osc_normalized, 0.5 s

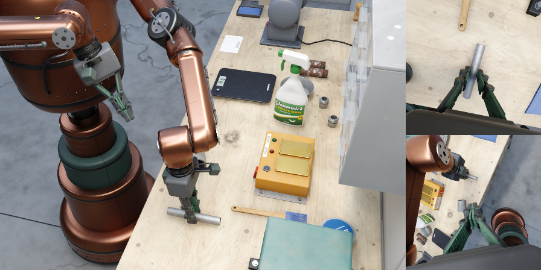R 557 27 282, 28 23 -93, -11 -96 -27, 0. L 749 99 27, 9 8 -99, 71 -71 1, 23. Camera 1381 -191 1011, -63 33 -70, 49 87 -4

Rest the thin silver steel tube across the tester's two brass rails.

[0.107, 0.299, -0.240, 0.152, -0.130, -0.066, 0.99, -0.021, 0.208, 0.308, -0.002, -0.023, 0.326, 0.80]
